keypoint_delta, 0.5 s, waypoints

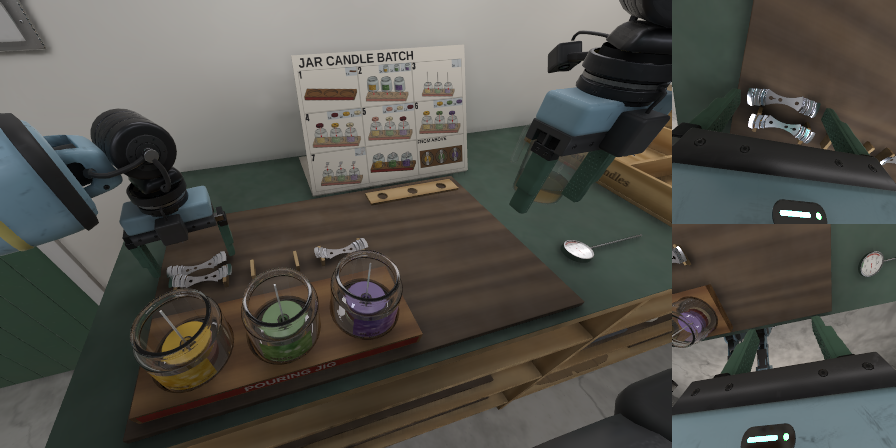R 262 207 279, 0 100 0, 96 0 27, 71. L -242 366 315, 0 100 0, 92 0 40, 109. Base. Head -16 42. Camera 404, 0 68 74, 100 0 0

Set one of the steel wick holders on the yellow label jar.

R500500500 L500508500477500489523500510 B500500500 E501500
